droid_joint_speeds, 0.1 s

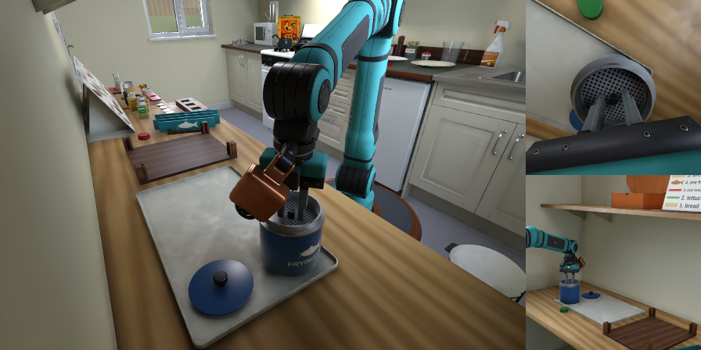R joints 0 5 101 0 74 -15, 699 2 118, 0 0 -100, -26 97 0, 28. Camera 1075 169 440, -74 -45 -51, -51 86 -2

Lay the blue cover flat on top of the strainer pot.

[0.01, -0.01, -0.22, 0.00, 0.23, -0.01, 0.75]
